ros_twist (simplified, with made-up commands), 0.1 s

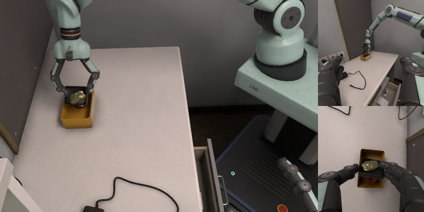R 603 -621 129, 31 22 -93, 72 -69 7, 60, tips 0 -43 176, 15 31 176, -15 48 178. L 589 34 284, -12 -99 -7, -99 13 -4, 152, tips 0 92 177, 15 -91 178, -15 -91 178. Camera 924 49 883, -47 -42 -78, -67 74 0

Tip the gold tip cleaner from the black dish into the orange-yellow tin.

right_twist: {linear: {x: -0.008, y: -0.010, z: -0.004}, angular: {x: -0.01, y: 0.05, z: 0.13}}
right_gripper: {position: 0.045}
right_thumb: {thumb_x: 0.000, thumb_y: 0.000, thumb_z: 0.000}
right_index: {index_x: 0.000, index_y: 0.000, index_z: 0.000}
right_middle: {middle_x: 0.000, middle_y: 0.000, middle_z: 0.000}
left_twist: {linear: {x: 0.000, y: 0.000, z: 0.000}, angular: {x: 0.00, y: 0.00, z: 0.00}}
left_gripper: {position: 0.152}
left_thumb: {thumb_x: 0.000, thumb_y: 0.000, thumb_z: 0.000}
left_index: {index_x: 0.000, index_y: 0.000, index_z: 0.000}
left_middle: {middle_x: 0.000, middle_y: 0.000, middle_z: 0.000}
